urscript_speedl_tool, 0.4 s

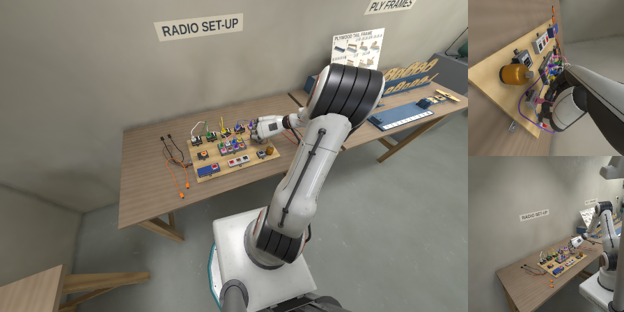R 142 662 638, -23 75 63, -94 0 -34, 0, tips 24 53 155, 26 81 157, 9 62 106, -14 57 94, -30 56 85. Base. Camera 715, 0 81 58, 100 0 0

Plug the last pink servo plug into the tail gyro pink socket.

speedl(in_tool([0.018, 0.000, 0.018, 0.00, 0.00, 0.00]), a=5)
rq_move(254)
set_thumb([0.009, 0.051, -0.032])
set_index([0.011, -0.052, -0.032])
set_middle([0.001, 0.000, -0.019])
set_ring([0.000, 0.001, -0.015])
set_little([0.001, 0.003, -0.014])
set_base([0.000, 0.000, 0.000])
